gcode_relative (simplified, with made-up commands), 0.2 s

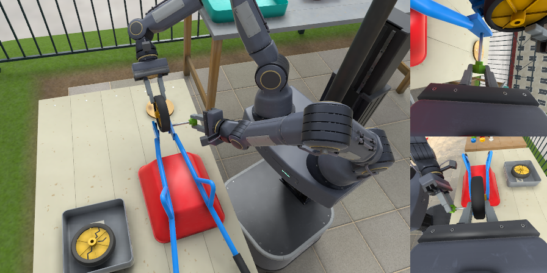R 451 -319 932, 21 79 -57, 97 -26 0, 27. L 354 -243 836, 16 -87 -46, -15 -48 86, 26. Base. Camera 787 340 1652, -40 -48 -78, -81 58 6

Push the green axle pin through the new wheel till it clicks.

T1 G91 G1 X0.0 Y-0.7 Z-4.6 A0.0 B0.0 C0.0 S0.3
T2 G91 G1 X0.0 Y0.0 Z0.0 A0.0 B0.0 C0.0 S0.0
